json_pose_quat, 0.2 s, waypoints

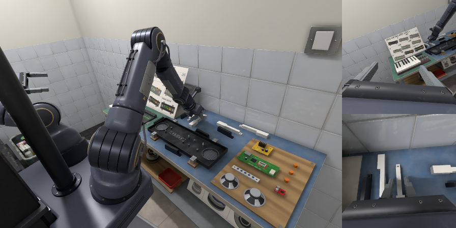R 628 -171 23, 57 -14 -81, -24 -97 0, 26. L 217 487 296, 87 -44 -22, -49 -78 -38, 110. Base. Camera -137 -533 546, 70 51 -51, 54 -84 -10
{"right": {"position": [0.628, -0.171, 0.023], "rotation": [0.038, 0.943, -0.115, 0.309], "gripper": 0.026}, "left": {"position": [0.217, 0.487, 0.296], "rotation": [0.023, 0.708, -0.327, 0.626], "gripper": 0.110}, "base": [0.000, 0.000, 0.000]}

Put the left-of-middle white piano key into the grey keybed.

{"right": {"position": [0.630, -0.171, 0.014], "rotation": [0.038, 0.943, -0.115, 0.310]}, "left": {"rotation": [0.022, 0.707, -0.328, 0.626]}}
